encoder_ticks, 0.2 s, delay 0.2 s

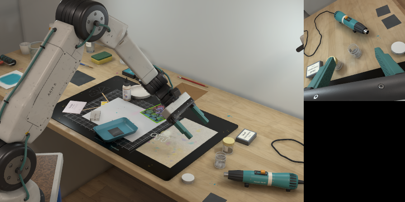R joints -45 39 102 -71 60 -32, 806 286 134, 65 -51 -57, -71 -67 -20, 81. Camera 549 -1009 981, 7 87 -49, 100 -7 1
1533,2491,3209,1242,2731,1684,81

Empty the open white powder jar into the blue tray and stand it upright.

1594,2523,3264,992,2634,1653,81
